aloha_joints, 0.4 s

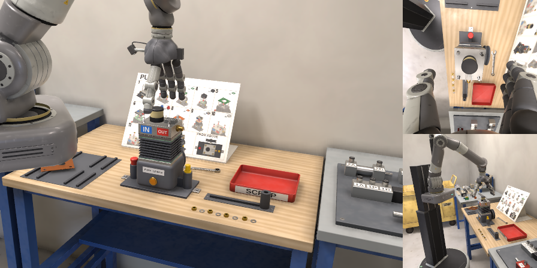R joints 29 29 68 120 -51 63 -5, 449 211 1058, 0 0 -100, 69 72 0, 152, tips 0 -91 176, 30 89 178, 0 89 178, -30 90 178. Torso joints 821. Base. Camera 46 -879 1354, 42 85 -33, 90 -43 4
[0.500, 0.499, 1.190, 2.088, -0.883, 1.101, -0.090, 1.00, 0.000, -0.091, 0.176, 0.030, 0.089, 0.178, 0.000, 0.089, 0.178, -0.030, 0.090, 0.178, 0.821, 0.000, 0.000, 0.000]

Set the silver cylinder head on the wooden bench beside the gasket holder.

[0.411, 0.567, 1.083, 2.124, -0.950, 0.997, 0.017, 0.81, 0.000, -0.075, 0.176, 0.030, 0.069, 0.177, 0.000, 0.069, 0.178, -0.030, 0.069, 0.178, 0.821, 0.000, 0.000, 0.000]
